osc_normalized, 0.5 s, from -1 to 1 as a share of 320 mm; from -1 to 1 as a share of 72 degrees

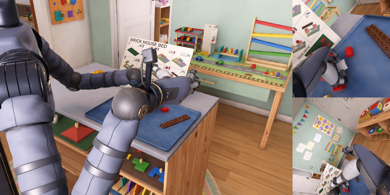R 443 -242 1174, 40 92 3, 90 -39 -19, 96, tips 15 -12 123, 21 106 124, 4 106 125, -13 107 122, -28 104 102. L 590 170 796, 0 0 -100, -95 -30 0, 15, tips 17 -25 107, 17 -67 107, 6 -43 67, -9 -40 59, -21 -40 53. Base. Camera 123 -782 1421, 36 80 -47, 92 -40 2

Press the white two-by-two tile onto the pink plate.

[0.000, 0.000, 0.000, 0.000, 0.000, 0.000, -1.00, 0.000, 0.000, 0.000, 0.000, 0.000, 0.000, 0.000, 0.000, 0.000, 0.000, 0.000, 0.000, 0.000, 0.000, 0.000, 0.000, 0.001, 0.022, 0.000, 0.000, 0.000, 0.98, 0.000, 0.000, 0.000, 0.000, 0.000, 0.000, 0.000, -0.003, -0.012, -0.003, -0.005, -0.006, -0.001, -0.002, -0.003, 0.000, 0.000, 0.000]
